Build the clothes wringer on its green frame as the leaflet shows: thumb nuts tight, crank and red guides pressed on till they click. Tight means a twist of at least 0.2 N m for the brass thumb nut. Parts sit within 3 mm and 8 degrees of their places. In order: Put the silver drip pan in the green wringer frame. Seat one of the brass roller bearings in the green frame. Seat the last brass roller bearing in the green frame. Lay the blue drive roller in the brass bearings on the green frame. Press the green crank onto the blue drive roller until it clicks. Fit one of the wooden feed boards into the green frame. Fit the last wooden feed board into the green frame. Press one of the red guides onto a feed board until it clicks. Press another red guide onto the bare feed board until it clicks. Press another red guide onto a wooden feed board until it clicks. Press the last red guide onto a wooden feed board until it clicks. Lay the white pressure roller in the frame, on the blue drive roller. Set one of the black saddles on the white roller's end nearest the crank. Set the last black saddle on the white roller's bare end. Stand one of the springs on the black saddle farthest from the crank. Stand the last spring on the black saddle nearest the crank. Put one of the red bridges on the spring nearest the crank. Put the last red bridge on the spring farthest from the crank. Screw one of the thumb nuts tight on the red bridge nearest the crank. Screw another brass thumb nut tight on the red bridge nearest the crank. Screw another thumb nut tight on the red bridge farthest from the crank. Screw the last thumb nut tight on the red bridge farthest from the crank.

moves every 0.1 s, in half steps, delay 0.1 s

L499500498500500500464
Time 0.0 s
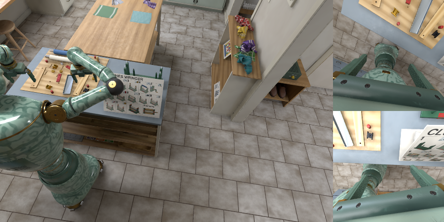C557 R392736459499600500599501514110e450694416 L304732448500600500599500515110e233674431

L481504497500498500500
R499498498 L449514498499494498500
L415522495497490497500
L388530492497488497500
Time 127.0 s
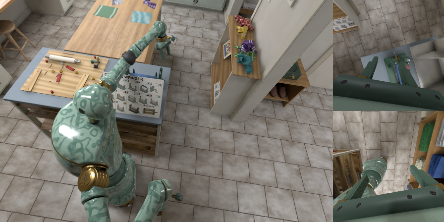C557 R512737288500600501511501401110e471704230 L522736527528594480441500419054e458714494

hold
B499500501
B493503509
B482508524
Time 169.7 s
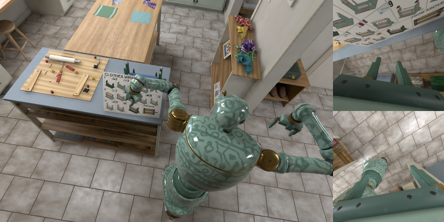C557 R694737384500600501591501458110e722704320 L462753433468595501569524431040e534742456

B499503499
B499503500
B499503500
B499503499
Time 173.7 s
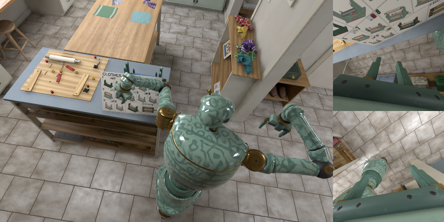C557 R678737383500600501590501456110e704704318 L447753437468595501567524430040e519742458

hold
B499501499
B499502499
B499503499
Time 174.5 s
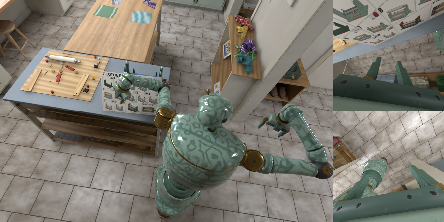C557 R675737382500600501590501456110e702704317 L445753437468595501567524430040e517742458

B497507499
B497507499
B496508498
B496509498
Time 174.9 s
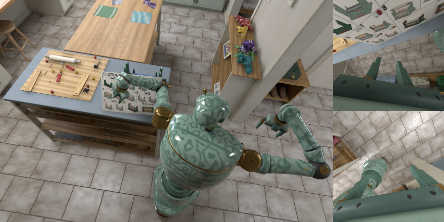C557 R672738382499600501589501455110e698704317 L442753438468595502567524429040e514742458

B496510498
B496510498
B496510498
B496510499
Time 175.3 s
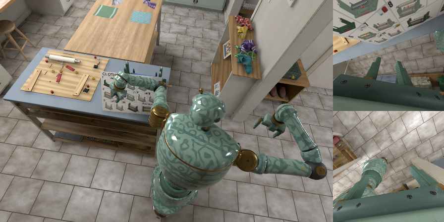C557 R668737382500600501589501455110e694704316 L438753439468595502566524429040e511742459

B495510498
B495510498
B496510498
B496510498
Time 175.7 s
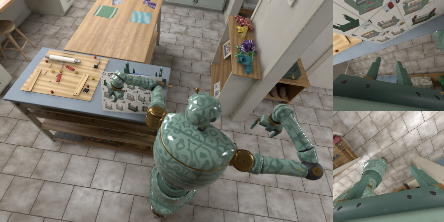C557 R663737381500600501589501454110e689704316 L434753439468595502566524429040e507742459

B496509498
B496509498
B496509499
B496509499
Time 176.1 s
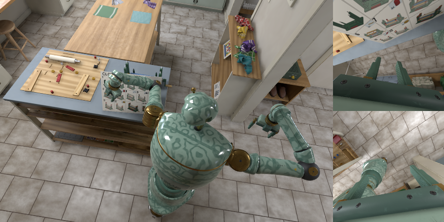C557 R659737381500600501589501454110e684704315 L430753441468595502566524428040e502742460

B496508498
B497507498
B497507499
B497506499
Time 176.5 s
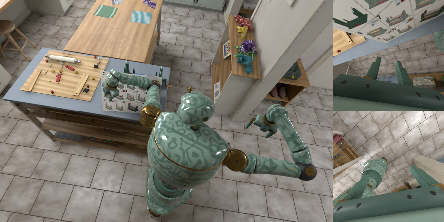C557 R656737381500600501589501454110e681704315 L427753441468595502565524428040e500742460

B498505499
B498504499
B498504499
hold
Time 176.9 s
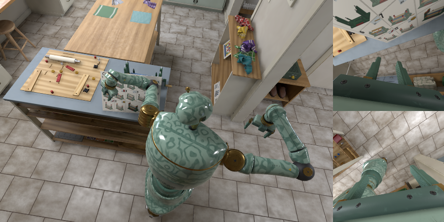C557 R654737381500600501588501453110e678704315 L425753442468595502565524428040e498742461

B500502500
hold
hold
B499501500
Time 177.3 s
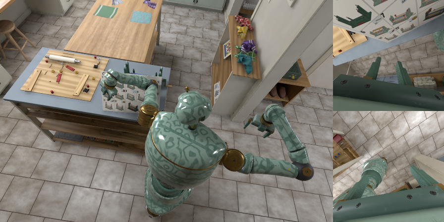C557 R653737381500600501588501453110e678704315 L424753442468595502565524428040e497742461

B498502499
B498503499
B498504499
B498505499
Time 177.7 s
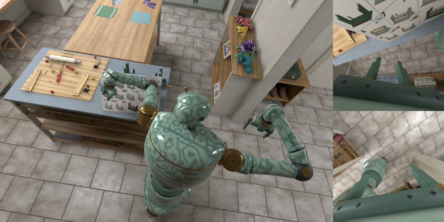C557 R652737380500600501588501453110e677704314 L423753442468595502565524428040e496742461

B498506499
B497507499
B497508499
B496509498
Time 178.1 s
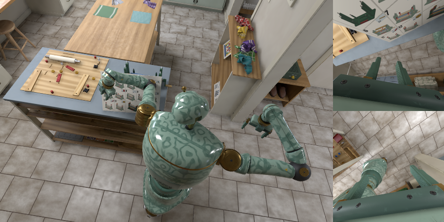C557 R649737380500600501588501453110e673704314 L420753443468595503565524428040e493742461

B496509498
B496509498
B496509498
B496510498
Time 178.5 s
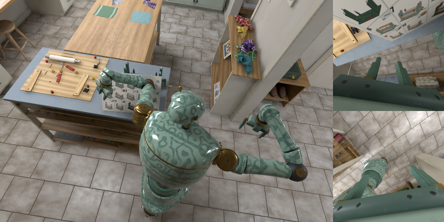C557 R645737380500600501588501452110e668704314 L417753444468595503564524427040e490742462

B495510499
B495510498
B496510498
B496510498
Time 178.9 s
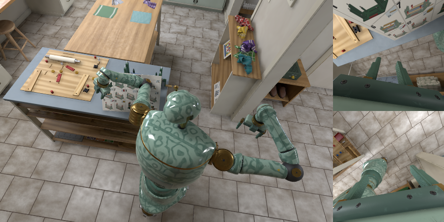C557 R641737380500600501588501452110e665704313 L413753445468595503564524427040e486742462

B496509498
B496509498
B496508499
B497508499
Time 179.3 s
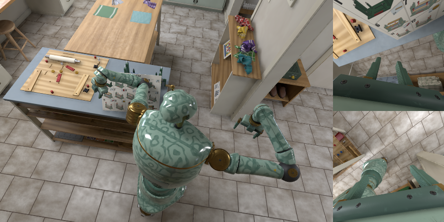C557 R637737380500600501587501451110e660704313 L409753446468595503564524426040e483742463

B497507499
B497506499
B498505499
B498504499
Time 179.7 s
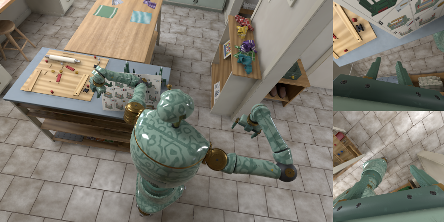C557 R634737380500600501587501451110e657704313 L406753446468595503563524426040e480742463

B499503499
B499502500
hold
hold
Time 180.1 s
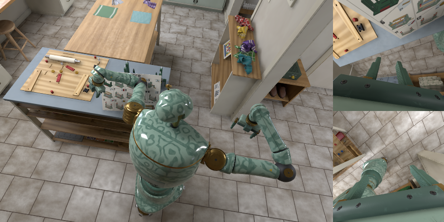C557 R632737380500600501587501451110e655704313 L405753447468595503563524426040e479742464

B500501499
B499503499
B498504499
B498505499
